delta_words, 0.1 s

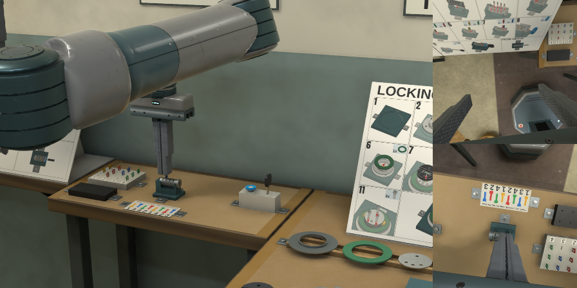R -120 525 1460, 0 100 1, -90 0 43, 1. L -525 283 1528, 0 100 0, 94 0 -35, 128. Camera 590, -1 31 95, 100 2 0

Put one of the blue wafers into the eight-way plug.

R left 3 down 2 away 1 tipaway 0 open 1 L right 0 tipaway 0
